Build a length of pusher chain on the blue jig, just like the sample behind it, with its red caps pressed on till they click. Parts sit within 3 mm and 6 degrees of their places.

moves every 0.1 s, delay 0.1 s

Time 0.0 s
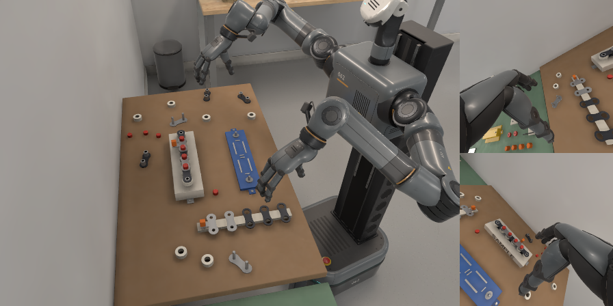C543 R484671529500600499410500457096t517487622i529606624m506607625r482607621e541651620 L528676410500600501590500543096t517513622i529394623m506393625r482393621e624675393

hold
Lm500502500
Lm500519499r501511502
Lm500544486r504542495
Li500501500m500555464r505563468
Lm500542457r504552450
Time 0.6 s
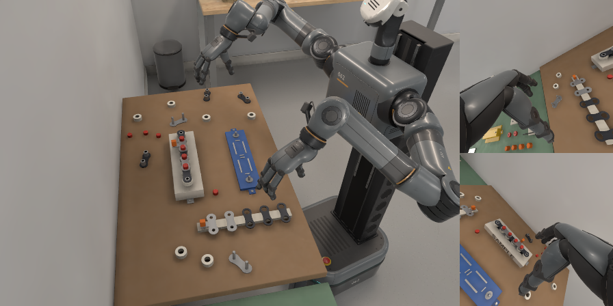C543 R484671529500600499410500457096t517487622i529606624m506607625r482607621e541651620 L528676410500600501590500543086t517513622i529394624m506427617r485422620e624675393

Lm500519469r501524456
hold
Lm500501494r500501493
Li500501501m500500495r500499495
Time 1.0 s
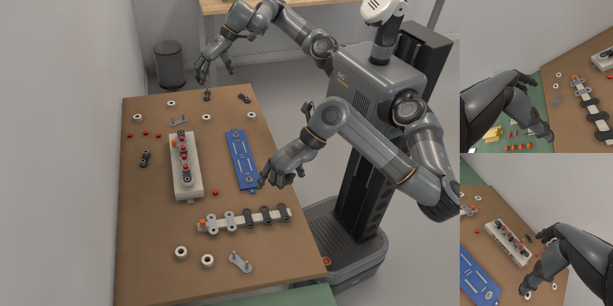C543 R484671529500600499410500457096t517487622i529606624m506607625r482607621e541651620 L528676410500600501590500543071t517513622i529395624m506456579r487461571e624675393

L496507498500504500500t500494502i499510502
L490518494500511500500t500489502i499511502
L484530489500518500500t500488501i499512500
L480539486500523500500t500494500i500503499
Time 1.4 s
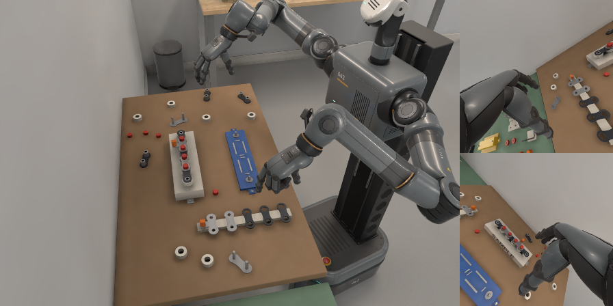C543 R484671529500600499410500457096t517487622i529606624m506607625r482607621e541651620 L525681408501600500595499533058t517505624i528405626m506456575r487460567e624677393

L477544485500525500500t500497500i500503500
L477546485500525501500t500498500i500502500
L478546486500524501500t500493501i499508501m500500499r500500499
L478546486500524501500t500498500i500501500m500500501r500501500
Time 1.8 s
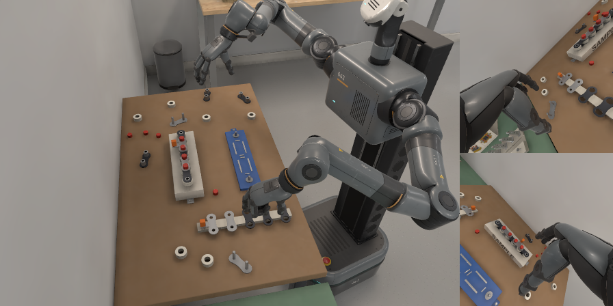C543 R484671529500600499410500457096t517487622i529606624m506607625r482607621e541651620 L516700402501600500600499496050t517500624i528410625m506456575r487460567e623685395

L478547487500524501500t500494500i500505500m500500499r500500499
L479547487500523501500t499501499i500497499m500500501r500500501
L481543488499521501500i500497500
L483539489499519501500t500503500
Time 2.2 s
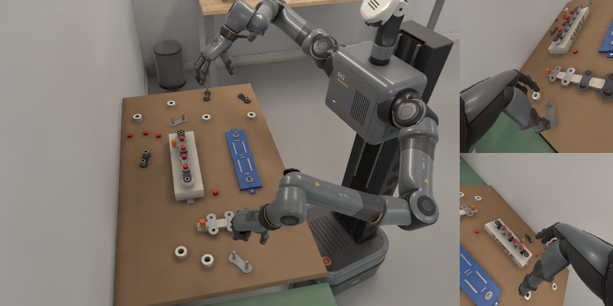C543 R484671529500600499410500457096t517487622i529606624m506607625r482607621e541651620 L506721396500600501592500462045t517496624i527412625m506456575r487460566e614692398

L487531492499515500500
L491521494499510500500
L495511497500505501500
L499505499500502501500
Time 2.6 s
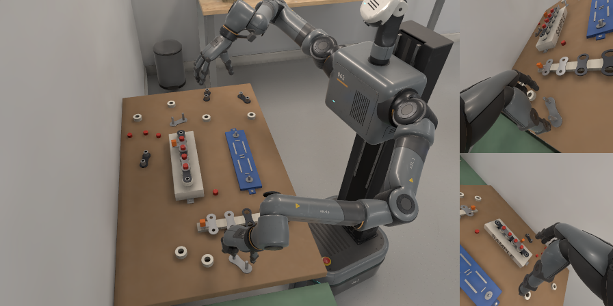C543 R484671529500600499410500457096t517487622i529606624m506607625r482607621e541651620 L501733393500600500583500444048t517498624i528410625m506456575r487460567e604694403

hold
hold
L500500500
L500506500
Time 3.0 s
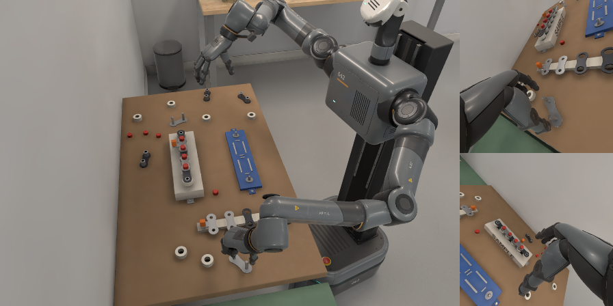C543 R484671529500600499410500457096t517487622i529606624m506607625r482607621e541651620 L501733393500600500582500443048t517498624i528410625m506456575r487460567e603695403

L501512500
L501515500500499499500
L500514500t500499500i500502500
L500512501500500500500t500496500i500504500
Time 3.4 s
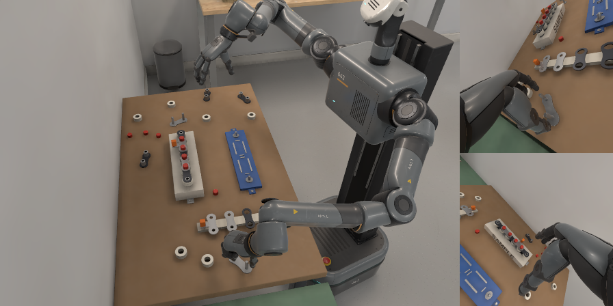C543 R484671529500600499410500457096t517487622i529606624m506607625r482607621e541651620 L501739393500600500583500444048t517498624i528410625m506456575r487460567e603696404

L500510500t500494500i500506500
L500506500t500490500i499510500
L500503500t500494500i500505500
Lt500497500i500503500m500500499r500500499
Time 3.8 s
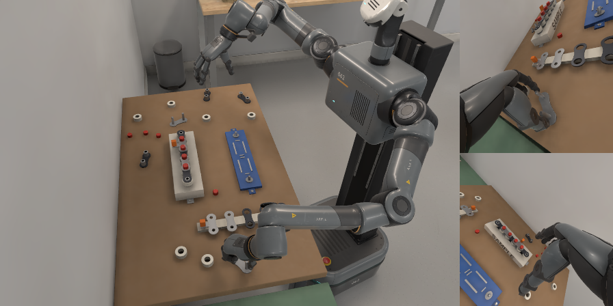C543 R484671529500600499410500457096t517487622i529606624m506607625r482607621e541651620 L501742393500600500583500444037t517491624i527417625m506456575r487460567e603698404

Lt500493500i499507500m500500497r500500497
Lt501488499i499513498
Lm500500497r500500497
L500499501t501485499i499515498m500500497r500500497
L501490504500501500500m500500497r500500497
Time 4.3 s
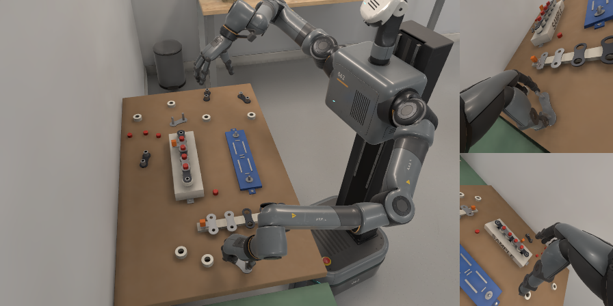C543 R484671529500600499410500457096t517487622i529606624m506607625r482607621e541651620 L501742393500600500583500444035t516489624i527419625m506456572r487460564e603698405

L501480510500502500500m500500497r500500497
L501476525500505500500t503485498m500500497r500500497
L502479540501507499500
L502485547502509498500m500500497r500499497e501498499
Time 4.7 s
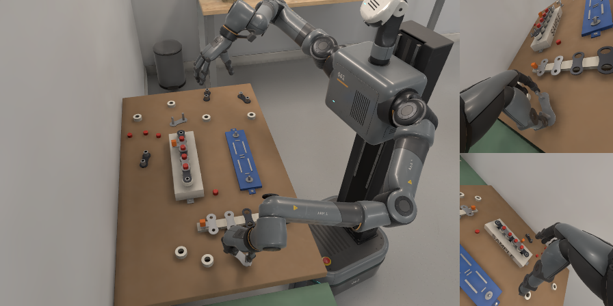C543 R484671529501600499410500457096t517487622i529606624m506607625r482607621e541651620 L502736399500600500581500441035t515489624i527419625m506456568r487460560e604697404

L502490550502510498500
L502493551501510498500m500500497
L502495551502510498500m500499498r500499499
L502495551502510498500
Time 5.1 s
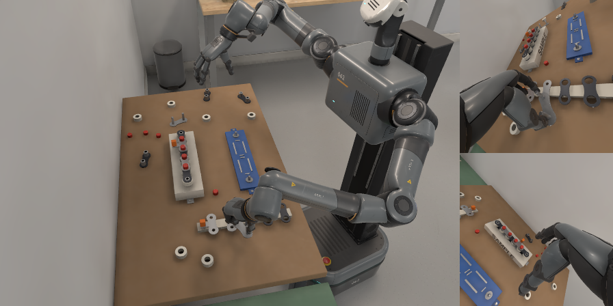C543 R484671529501600499410500457096t517487622i529606624m506607625r482607621e541652620 L503731420503600501572499430035t516489623i527419625m506456565r487459557e604697404

L502496552502509498500
L502496551501509498500
L502496551501510498500
L502496551501510498500
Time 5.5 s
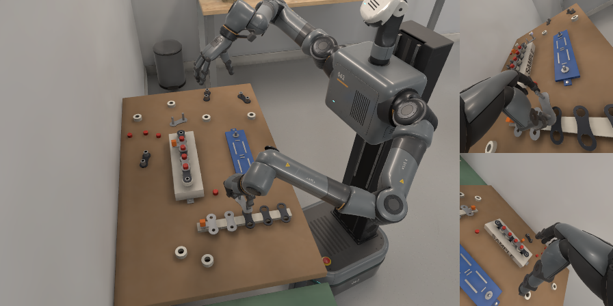C543 R484671529500600499410500457096t517487622i529606624m506607625r482607621e541652620 L504729443506600503561498421035t516489623i527419625m506455564r487458557e599699407

L502496551501510498500
L502496551501510498500
L502498552502509498500
L502501551502509498500
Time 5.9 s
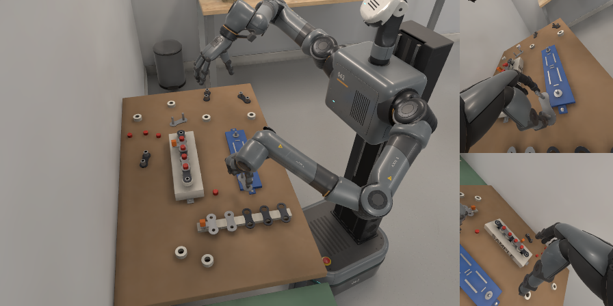C543 R484671529500600499410500457096t517487622i529606624m506607625r482607621e541652620 L505728465510599503548498412035t516489623i527419625m506455564r487458557e591700413

L502504550501509498500
L502510543500508499500
L501515535501507499500
L501515525501505499500
